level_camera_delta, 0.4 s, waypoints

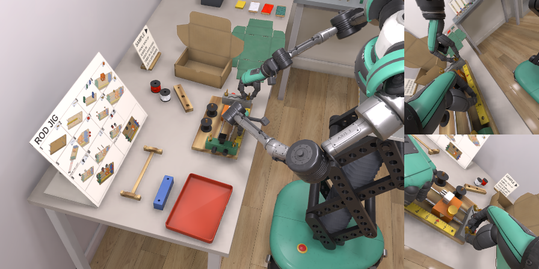R 194 1083 1173, 1 100 0, -96 1 28, 8, tips 15 34 124, 24 57 126, 7 57 125, -10 41 57, -21 41 52. L 154 1112 1007, 0 100 0, -27 0 -96, 0, tips 14 -40 124, 17 -51 125, 6 -44 68, -10 -41 61, -21 -40 55. Base. Camera 1157, 1 75 67, 100 -1 0

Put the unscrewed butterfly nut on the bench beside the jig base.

R499491500500500500492t501510497i499494498m500495498r499501499l500500500 L500504499500500500501t501496499i500505499m500500500r500500500l501500501 B500500500
